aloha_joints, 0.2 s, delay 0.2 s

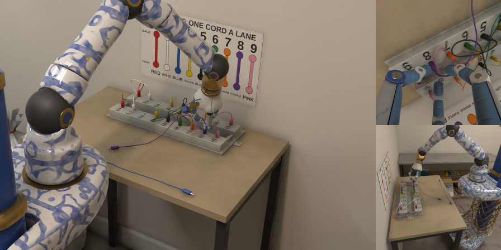R joints 4 47 -31 96 64 49 -108, 587 -160 85, 33 25 -91, 73 54 41, 29, tips 0 -23 147, 19 11 146, -19 11 146. Torso joints 528. Base. Camera -830 -803 940, 78 39 -49, 47 -88 5
[0.073, 0.815, -0.545, 1.678, 1.120, 0.863, -1.892, 0.20, 0.000, -0.023, 0.147, 0.019, 0.011, 0.146, -0.019, 0.011, 0.146, 0.528, 0.000, 0.000, 0.000]

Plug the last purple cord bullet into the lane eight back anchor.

[-0.287, 0.675, -0.732, 1.911, 0.973, 0.707, -1.336, 0.16, 0.000, -0.020, 0.146, 0.016, 0.010, 0.146, -0.017, 0.010, 0.146, 0.528, 0.000, 0.000, 0.000]
